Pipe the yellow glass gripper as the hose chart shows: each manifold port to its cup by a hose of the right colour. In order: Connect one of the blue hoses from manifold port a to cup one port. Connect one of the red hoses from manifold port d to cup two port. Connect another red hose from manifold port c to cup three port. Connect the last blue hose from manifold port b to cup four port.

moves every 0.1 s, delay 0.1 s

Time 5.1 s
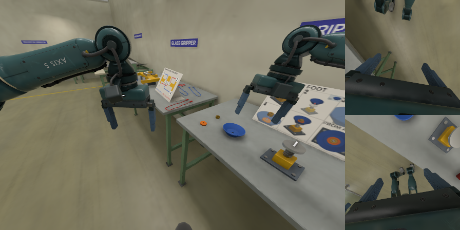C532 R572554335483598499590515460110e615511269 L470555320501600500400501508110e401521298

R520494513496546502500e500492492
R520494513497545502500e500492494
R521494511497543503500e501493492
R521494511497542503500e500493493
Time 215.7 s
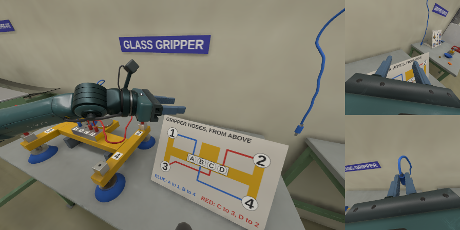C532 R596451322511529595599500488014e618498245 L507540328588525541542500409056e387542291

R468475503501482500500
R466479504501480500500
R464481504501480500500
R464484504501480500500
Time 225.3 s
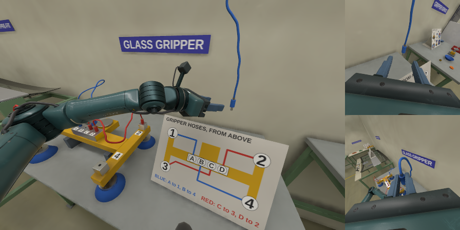C532 R553432327438527574577500564014e598487262 L541542338588528538540500408052e421542312

L525500509
L513500505
L504500502
hold
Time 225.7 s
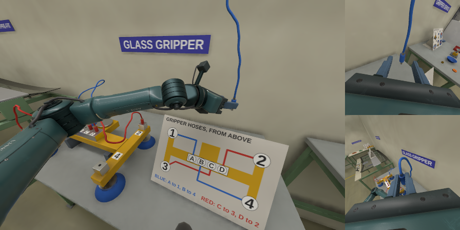C532 R553432327438527574577500564014e598487262 L550543342588528538540500408052e428542313

hold
L500500500
hold
L502500501500500500491
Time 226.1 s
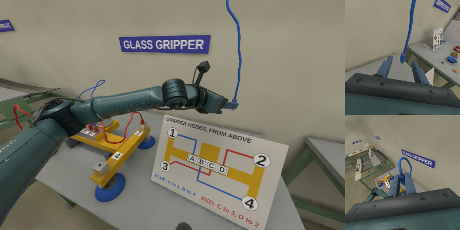C532 R553432327438527574577500564014e598487262 L550543342588528538540500408052e428542313

L509501504500500499500
L516501506501500497488
L519501507501500497500
L516501506501500497464
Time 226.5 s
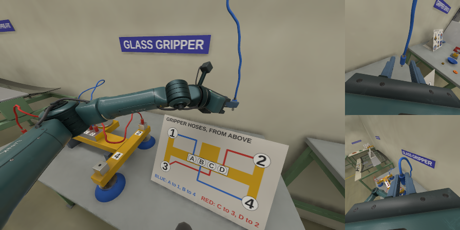C532 R553432327438527574577500564014e598487262 L554543343589526538540500408036e433544314

L509500503501500498500
L502500501
hold
hold
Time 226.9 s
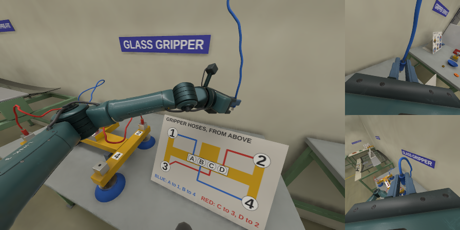C532 R553432327438527574577500564014e598487262 L557543345589524538540500408015e435545314

hold
R499503501500501500500 L497500501500499500500
R494515501499504499500 L486499504500497502500
R488530502498507498500 L473498508499495503500
R482544503497510498500 L461497511498493504500e469489495
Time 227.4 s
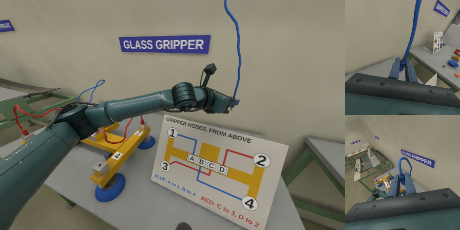C532 R552436327441529576579500561014e603490262 L553543346588525541542500409015e431545314

R478552503496512498500 L454497513497492504500e464486492
R476557503495514497500e516512492 L449496515497491505500
R476557502495514497500e510506493 L447497515497490505500
R476557502495513497500e505503497 L446496515497490505500
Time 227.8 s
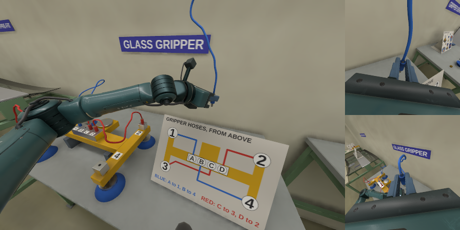C532 R543457329457535583589500546014e610496260 L534541351580532550553500415015e415539310

R477557503495513498500e500501502 L446497515496490505500
R477557503495513498500e495497504 L446496515496490505500
R476557502495514499500 L446496515496490505500
R476557502494514499500 L446496515496489505500
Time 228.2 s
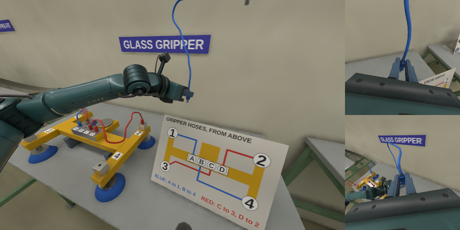C532 R533481330474541587596500529014e608495261 L512540357570540559564500424015e401536302

R476557502494513499500 L446497515496490505500
R477557502494513499500 L446497514496490504500
R477557501495514500500e470488519 L446496514495490504500
R477557501495514500500e464489521 L447496514495490504500
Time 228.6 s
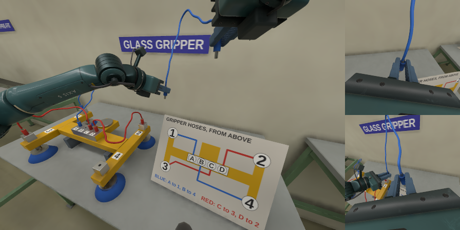C532 R523505330491549587600500510014e598491269 L489539363558548566575500434015e391535295

R477555501495513500500e460492523 L450497513496490504500
R478553501494512500500e459496524 L454497512496491503500
R480548501495511501500 L459497511496492502500
R484538500496509501500 L466498509497494502500
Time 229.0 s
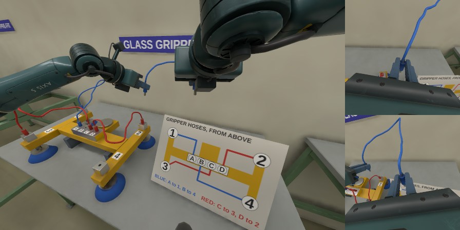C532 R514528331508555583600500491014e582489278 L469537369547555570583500444015e386534289

R488527500497507501500 L475498506498495502500
R494514500 L487499503
L496499501
hold
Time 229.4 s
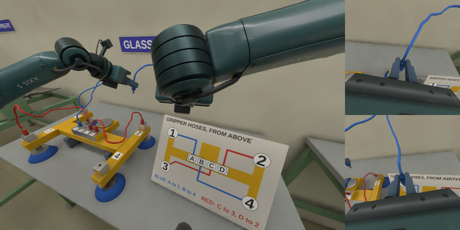C532 R509538331514557581599501483014e576491282 L460537371542557571586500449015e384534287

hold
hold
hold
hold
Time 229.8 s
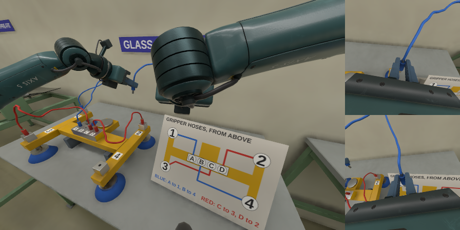C532 R510538331513557581599501483014e576491282 L460537371542557571586500449015e384534287

hold
hold
hold
B497504505
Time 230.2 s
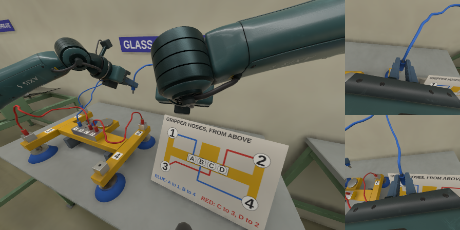C532 R510538331513557581599501483014e576491282 L460537371542557571586500449015e384534287

B491510512
B485517521
B479522529
B474527535
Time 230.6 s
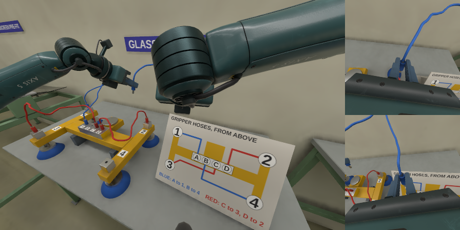C532 R510538331513557581599501483014e573491282 L460537371542557571586500449015e382534284

B471531540
B468533544
B467535546
B466535546
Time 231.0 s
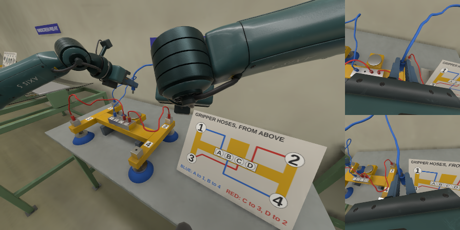C532 R510538331513557581599501483014e573490281 L460537371542557571586500449015e381534283

B468534544
B470531541
B474528537
B478523531
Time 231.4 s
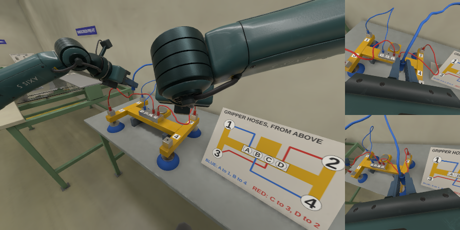C532 R510538331514557581599501483014e574490282 L460537371542557571586500449015e382534284

B483518524
B489511515
B495505507
hold
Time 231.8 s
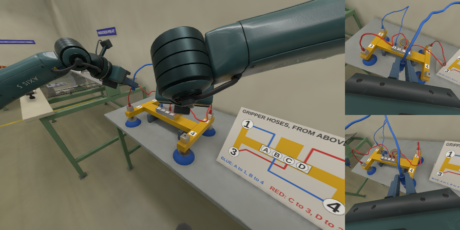C532 R510537331514557581599501483014e576491282 L460537371542557571586500449015e384534287

hold
hold
hold
hold
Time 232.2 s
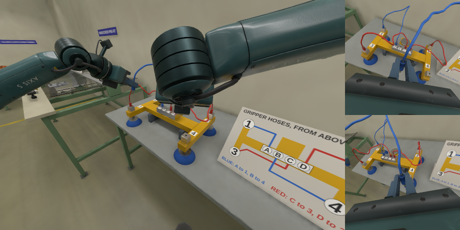C532 R510538331513557581599501483014e576491282 L460537371542557571586500449015e384534287

hold
R502508504502500500500 L503512506503500499500
R504517509504500499500 L506526513505500497500
R506524513506500499500 L508541520508499495500
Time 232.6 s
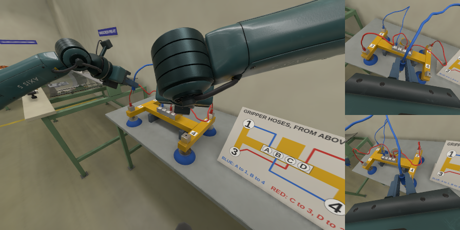C532 R510540332514556582599501483014e576492283 L461540373542555572586501449015e384536287

R507526514507501499500 L510547524510499494500
R507529515508501499500 L512548526510499494500
R508533517508500498500 L514545529510500494500
R509535519508500498500e492516514 L517541533509500495500
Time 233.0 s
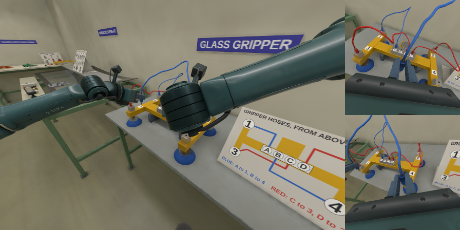C532 R513551338515547587598501482014e574497288 L465559383545542579587500450015e386548290

R509534519508500498500e490517514 L520536537508500495500
R508533518508501499500e490519515 L523529542507499496500
R507533518507501499500e490522516 L524524546506499497500
R507531519506500499500e491522514 L526519549504500497500
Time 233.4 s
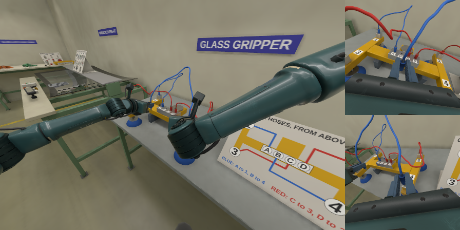C532 R517565346517536592598500482014e570505295 L474573398548530583587500450015e399558299

R506528518505500499500e493520512 L526516549503500498500
R505523515504500499500 L524511545
R503518512503500499500 L521509539
R503514510502500500500 L517506531e546472518
